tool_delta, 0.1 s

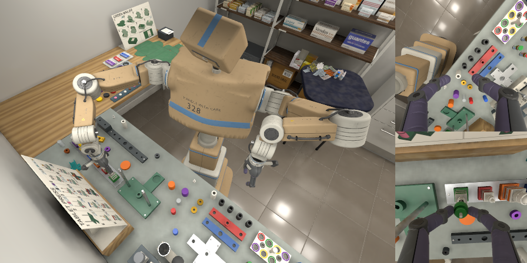R -429 961 466, 0 100 1, -71 0 70, 21, tips 0 -20 146, 0 18 146. L 240 780 352, 0 100 -1, 4 -1 -100, 37, tips 0 27 146, 0 -27 147. Base. Camera 1081, 3 80 60, 100 -4 0

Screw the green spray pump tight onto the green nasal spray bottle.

R500500527500500500485t500510496i500487495 L500500500500500500501t500499500i500500500 B500500500
